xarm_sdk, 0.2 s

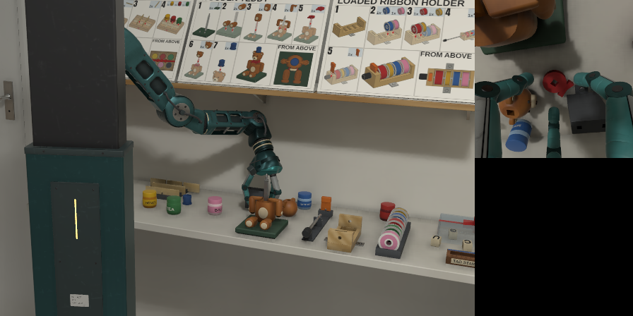R 267 -444 42, 0 -2 -100, 83 56 -1, 65, tips 0 -41 153, 35 20 153, -35 20 153. Base. Camera -1573 -461 641, 97 6 -24, 6 -100 2
arm.set_servo_cartesian([266.9, -443.8, 42.0, -179.2, 0.9, 124.3])
arm.set_gripper_position(376)
arm.move_thumb(0.0, -41.4, 152.6)
arm.move_index(35.5, 20.5, 152.6)
arm.move_middle(-35.3, 20.4, 152.8)
base.move(0.0, 0.0, 0.0)

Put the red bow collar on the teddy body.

arm.set_servo_cartesian([267.7, -443.5, 40.1, -179.8, 0.1, 124.9])
arm.set_gripper_position(377)
arm.move_thumb(0.0, -41.5, 152.6)
arm.move_index(35.8, 20.3, 152.6)
arm.move_middle(-35.5, 20.2, 152.8)
